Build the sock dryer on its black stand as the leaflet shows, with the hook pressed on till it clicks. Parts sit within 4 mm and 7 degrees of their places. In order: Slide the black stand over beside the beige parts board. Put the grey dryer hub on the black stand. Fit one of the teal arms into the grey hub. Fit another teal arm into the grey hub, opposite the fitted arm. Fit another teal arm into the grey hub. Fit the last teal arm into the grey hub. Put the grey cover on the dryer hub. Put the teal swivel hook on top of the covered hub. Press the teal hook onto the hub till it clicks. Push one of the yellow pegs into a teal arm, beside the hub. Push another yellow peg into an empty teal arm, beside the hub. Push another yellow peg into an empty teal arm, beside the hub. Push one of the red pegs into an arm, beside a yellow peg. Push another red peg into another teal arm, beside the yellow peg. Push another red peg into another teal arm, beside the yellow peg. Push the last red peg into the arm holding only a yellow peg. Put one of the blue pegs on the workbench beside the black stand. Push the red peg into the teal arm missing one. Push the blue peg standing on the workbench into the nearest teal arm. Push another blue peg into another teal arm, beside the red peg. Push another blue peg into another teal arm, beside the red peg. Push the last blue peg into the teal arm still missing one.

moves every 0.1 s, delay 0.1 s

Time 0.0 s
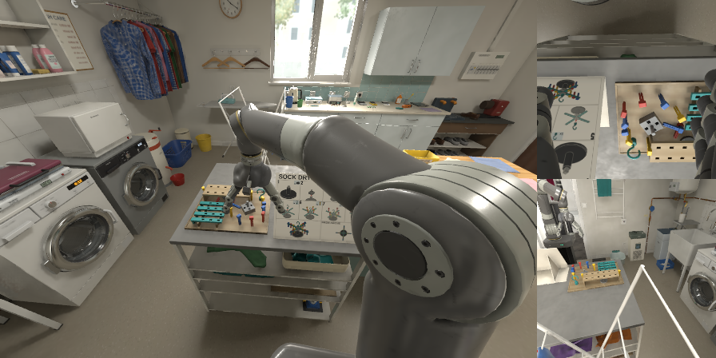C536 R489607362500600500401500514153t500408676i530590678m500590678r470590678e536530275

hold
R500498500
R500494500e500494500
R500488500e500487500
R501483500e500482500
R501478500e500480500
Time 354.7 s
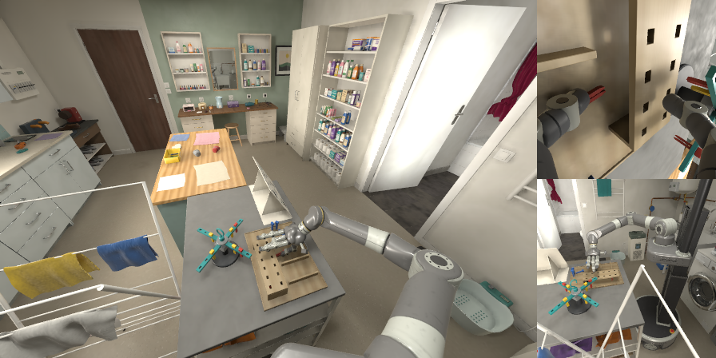C536 R511701380434573485429432483080t500447676i530623659m500550678r470623659e618628316

hold
hold
R500500503
R499500507
R499500507
R499500504
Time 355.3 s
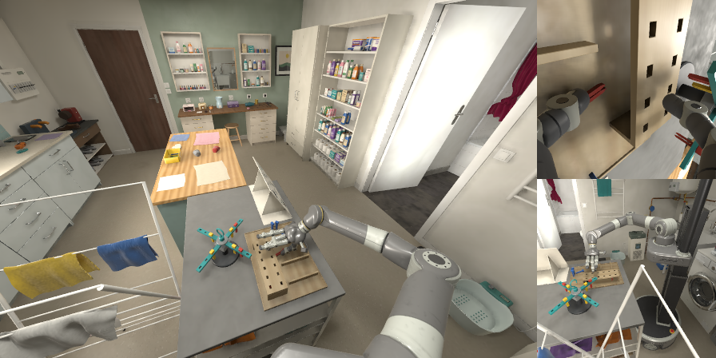C536 R511701381434573485429432483080t500447676i530623659m500551678r470623659e617628317

R500500502
R499500500
R497500495
R495500490
R493500490
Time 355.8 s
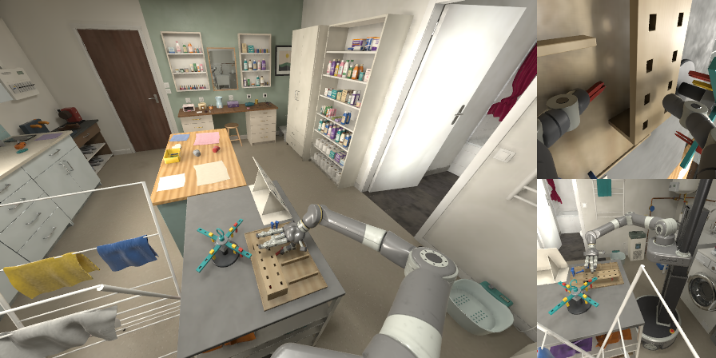C536 R510701381434573485429432483080t500447676i530623659m500550678r470623659e617628317

R491500493
R492500499
R493500504
R494500506e495505505
R495500506
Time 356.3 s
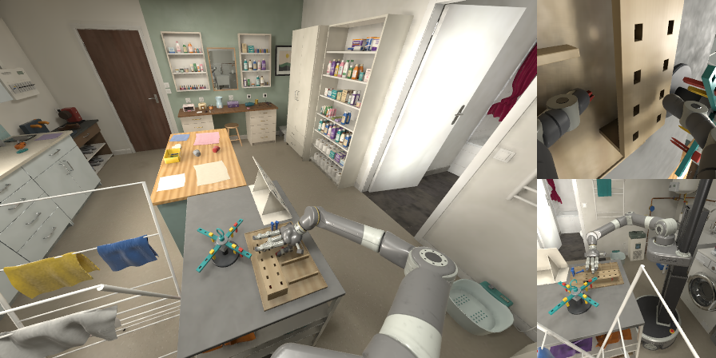C536 R506701380434573485429432483080t500447676i530623659m500550678r470623659e616629318

R496500506
R497500505
hold
hold
R500499500
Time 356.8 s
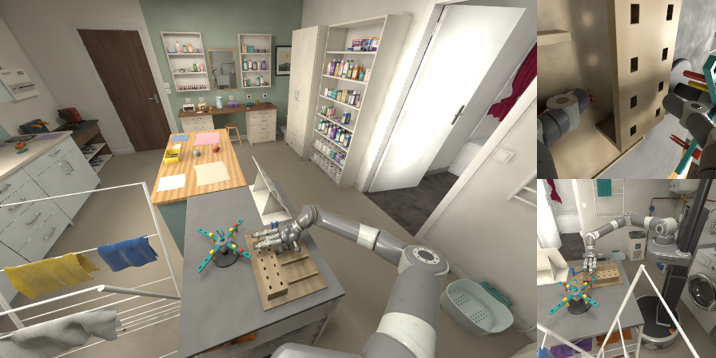C536 R504702382434573485429432483080t500447676i530623659m500550678r470623659e614630320

hold
hold
R500500501
R499500502501499501500
hold
R500499500t500504500i500502498m500496500r500502498
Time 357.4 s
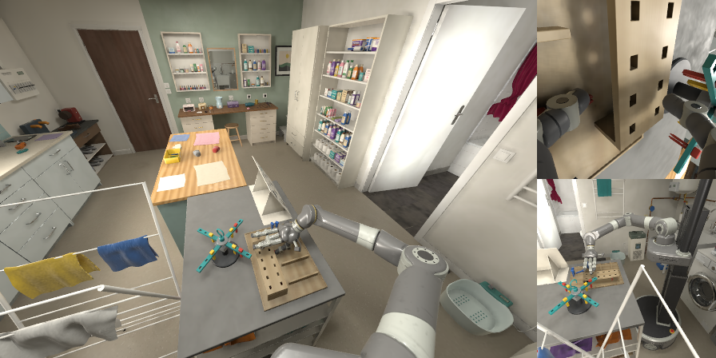C536 R504702383433573485429431482080t500447676i530623659m500550678r470623659e614630320

R501493499500498498500t500510491m500488488
R502487499501493496500t500512487m500488487
R501487500503484493500t500513484m500488485r500502498
R499490501504476489500t500511489m500489492
R497491502504475489500m500490495
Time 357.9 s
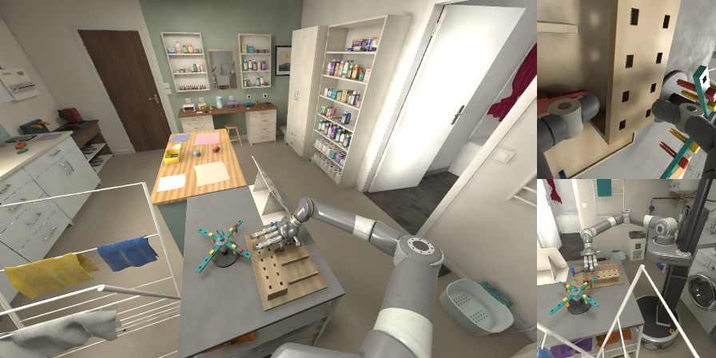C536 R505697382446580474429440463046t500464660i530622659m500533662r470622660e606620328

R497493501505478491500m500492498e469476521
R501496501505481492500t500502499e475482515
R503498502506481492500t500503501e476482513
R503501504509476491500t500498504
R504502503511471491500t500501500i500502498m500495498r500502498
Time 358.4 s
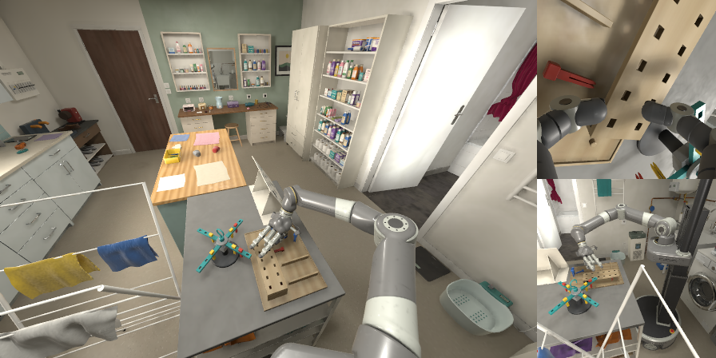C536 R506695383472590468444457429033t500469658i530622659m500525660r470622660e591608336

R505502503513469492500t500504500i500503497m500499500r500503497
R505502503514469493500t500506498i500502498m500495498r500502498e484480503
R506502502515469494500t500510496i500499501m500488495r500499501e492483499
R505502502515469496500t500502500i500505496m500502501r500505496e498484496
R506502502515469498500i500505496r500505496e506485492
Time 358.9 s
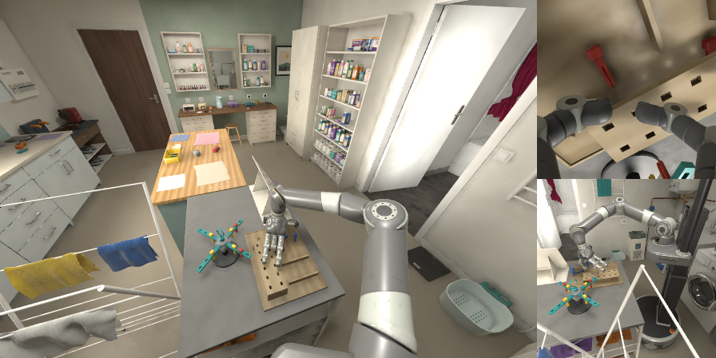C536 R510697385499599488500488401020t500475656i530622659m500519658r470622660e585597337

R509503502514471502500
R518507507505482510500
R526512512495494515500
R522516511493500512500
R511517506497501506500
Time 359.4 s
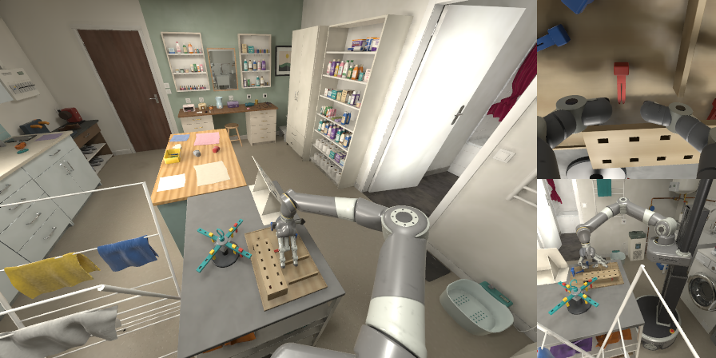C536 R518702389485598490523494403027t500474658i530625657m500524660r470625657e596603331

R502514501
R501511500e502510501
R501507500
hold
hold
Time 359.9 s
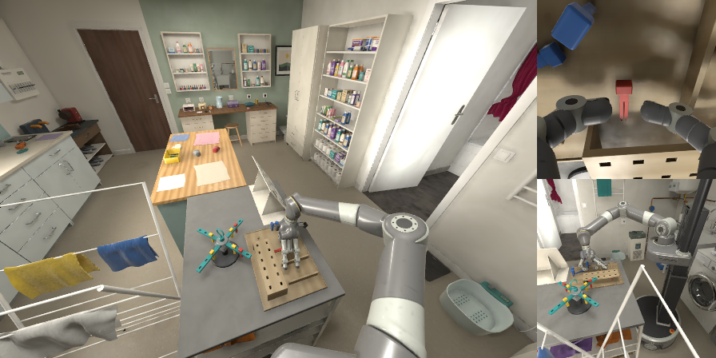C536 R520707390483598490523494403027t500474658i530625657m500524660r470625657e598607332

hold
hold
R499507500
R498514500
R498516500
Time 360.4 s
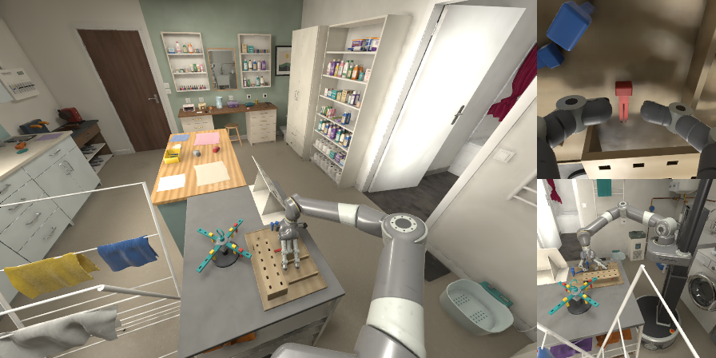C536 R519710390484598490523494403027t500474658i530625657m500524660r470625657e598608332

R500515500
R500512499
R500508500
R500504500
R500502500
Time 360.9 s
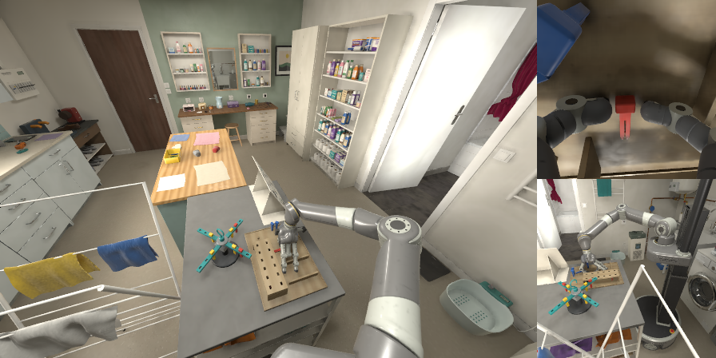C536 R519715390483598490523494403027t500474658i530625657m500524660r470625657e597611333

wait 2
Rt500506500m500495500
hold
Rm500495500
Rt500503500m500495500
Rt500498500m500499500
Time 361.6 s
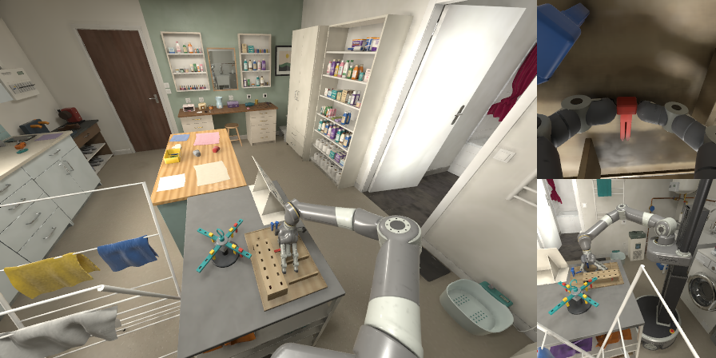C536 R519715390484598490523494403018t500479658i530625657m500520660r470625657e597611333

Rt500500499i500497503m500497498r500497502
Rt500502498i500493506m500494496r500493506
R500500500t500503498i500493506r500493506
R500498500t500504498i500492506m500493497r500492506
R500497500i500492506m500494498r500492506
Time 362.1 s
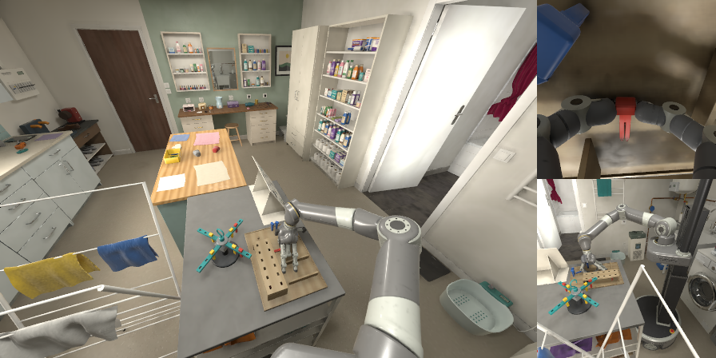C536 R519715390484598490523494403016t500478657i530619662m500518659r470618662e597611333

R500495500t500504499i500492506r500492506
R500492500i500492505r500492505
R500493500i500492505m500494498r500492505e502501499
Rt500504499i500492505m500493498r500492505e502502499
R500499500i500492505r500492505
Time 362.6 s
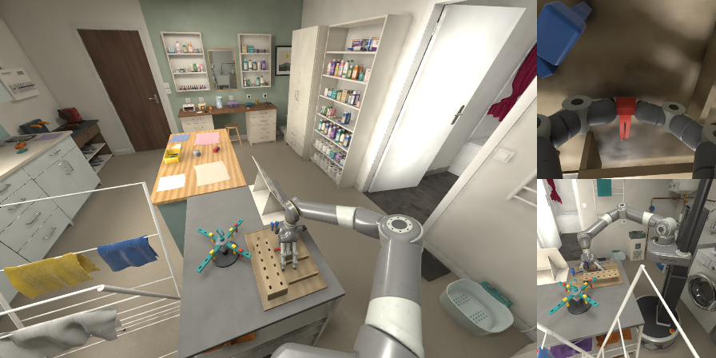C536 R519713390484598490523494403016t500479657i530606671m500518659r470606671e598611333

hold
hold
R505492501
R510482503
R509472502
